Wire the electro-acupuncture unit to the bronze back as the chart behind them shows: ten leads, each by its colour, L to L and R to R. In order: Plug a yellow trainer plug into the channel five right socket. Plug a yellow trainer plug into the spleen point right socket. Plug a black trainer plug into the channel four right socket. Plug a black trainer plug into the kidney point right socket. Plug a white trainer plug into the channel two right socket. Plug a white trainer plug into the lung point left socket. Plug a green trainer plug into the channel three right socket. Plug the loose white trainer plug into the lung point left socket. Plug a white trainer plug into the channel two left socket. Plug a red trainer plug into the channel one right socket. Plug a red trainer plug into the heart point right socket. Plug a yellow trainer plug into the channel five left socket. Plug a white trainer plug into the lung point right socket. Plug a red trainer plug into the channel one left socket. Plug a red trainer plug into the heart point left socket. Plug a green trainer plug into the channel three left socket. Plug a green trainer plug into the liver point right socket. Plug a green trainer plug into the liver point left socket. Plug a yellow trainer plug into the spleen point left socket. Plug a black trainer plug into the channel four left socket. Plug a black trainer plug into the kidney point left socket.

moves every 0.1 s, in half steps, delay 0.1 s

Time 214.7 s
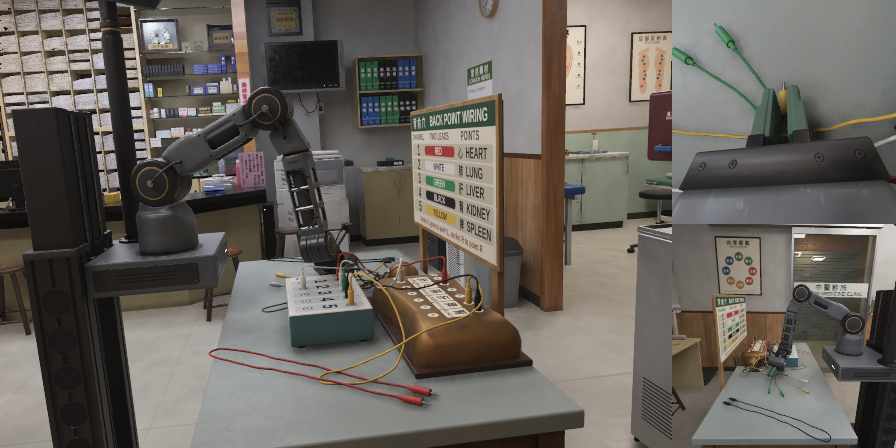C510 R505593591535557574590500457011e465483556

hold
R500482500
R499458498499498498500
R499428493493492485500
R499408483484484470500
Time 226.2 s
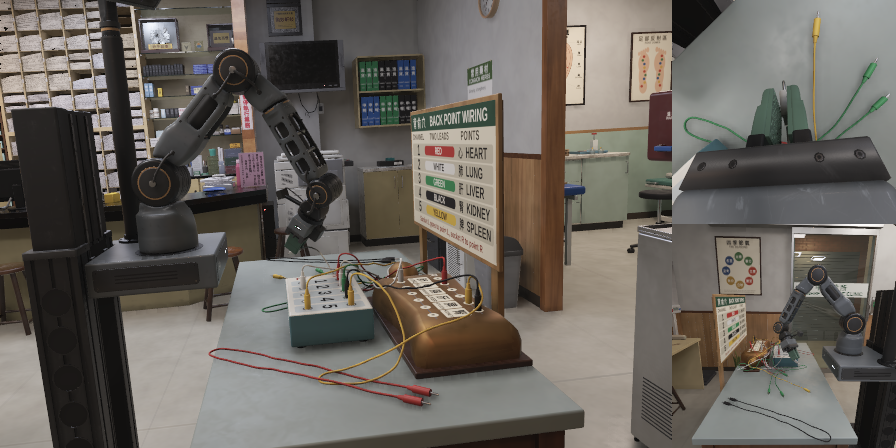C510 R473568581458581541544479587011e444459562

R617460422484500444500
R619468421482500448500
R620476420481498451500
R619482418480496455500
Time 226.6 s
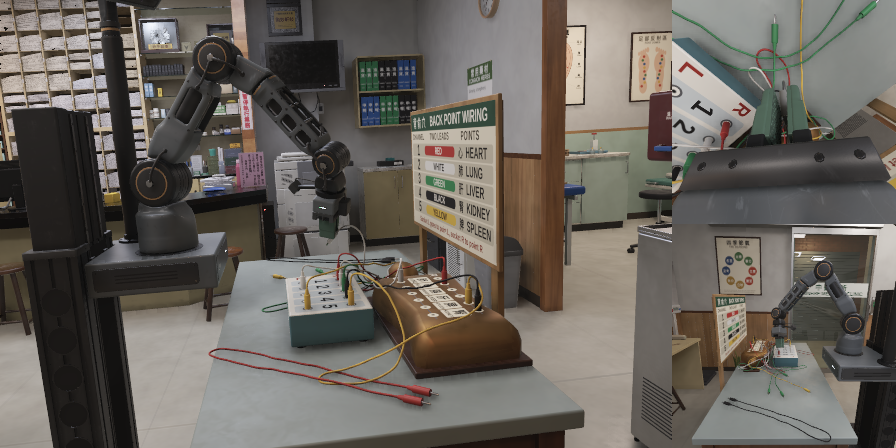C510 R497558564496595532534472590011e437454557

R621488417476494457500
R621494417476494460500
R621502417475494461500
R619514418471492464500
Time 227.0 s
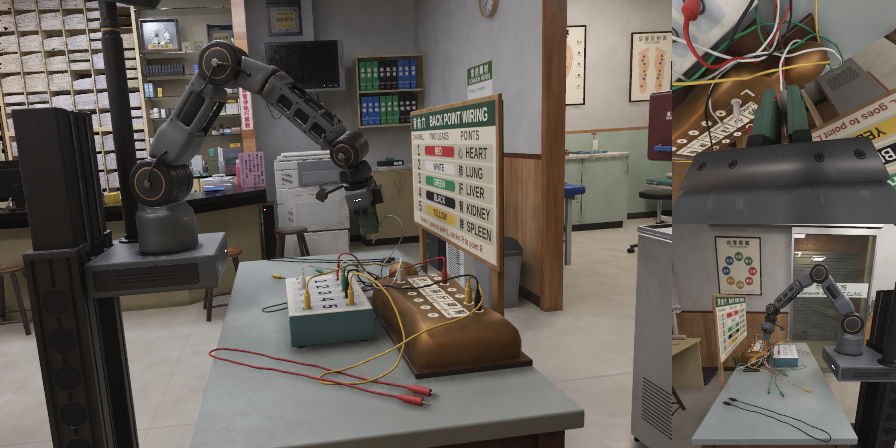C510 R523555546525595517521478595011e443459552

R613528423471490467500
R591542438474490474500
R565552453481492482500
R537548473487494490500
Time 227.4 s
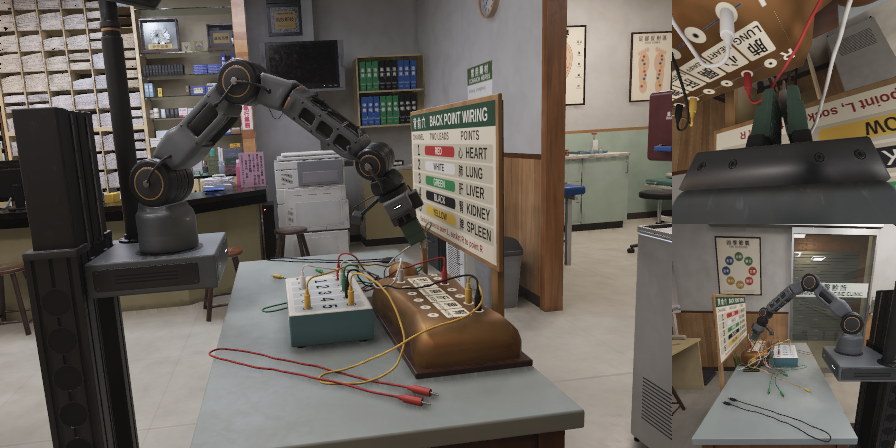C510 R546559530546589501511493599011e454470547

R515538490492494496500
R504522499
hold
hold
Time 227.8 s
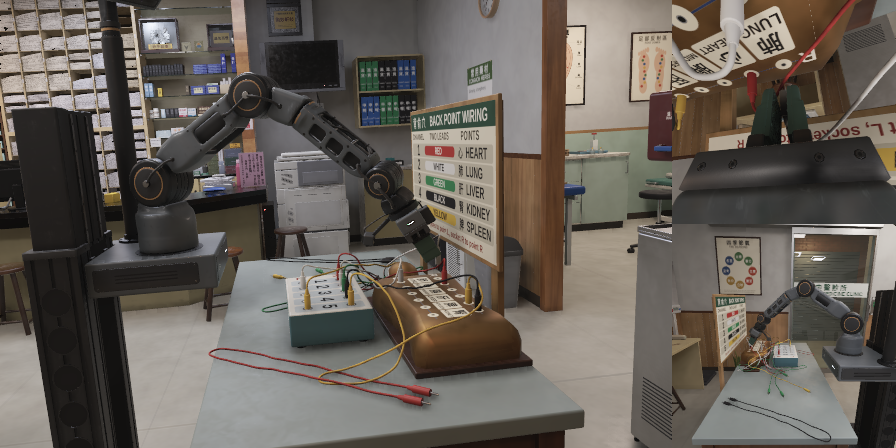C510 R551567526550586497507500600011e459476546

hold
hold
hold
R500502500
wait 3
